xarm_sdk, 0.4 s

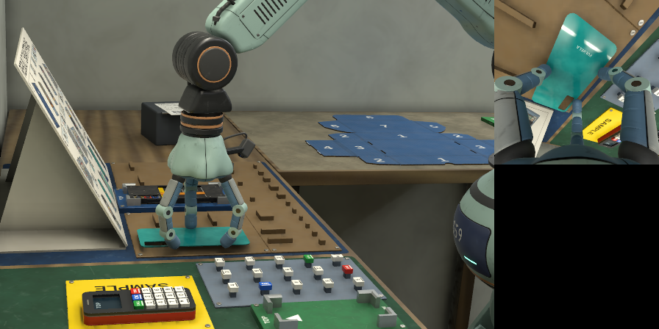R 536 151 21, 0 0 -100, -12 99 0, 76, tips 0 -51 147, 37 24 147, -36 22 146. Base. Camera 622 1274 435, -13 -96 -26, -99 12 6
arm.set_servo_cartesian([536.3, 150.8, 21.2, -180.0, 0.0, -173.3])
arm.set_gripper_position(452)
arm.move_thumb(0.0, -51.1, 146.5)
arm.move_index(37.4, 23.5, 146.6)
arm.move_middle(-35.9, 22.0, 146.5)
base.move(0.0, 0.0, 0.0)

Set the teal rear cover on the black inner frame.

arm.set_servo_cartesian([536.8, 146.6, 34.3, -180.1, -0.1, -173.3])
arm.set_gripper_position(351)
arm.move_thumb(0.0, -43.8, 146.2)
arm.move_index(30.6, 17.7, 145.1)
arm.move_middle(-31.2, 17.7, 145.9)
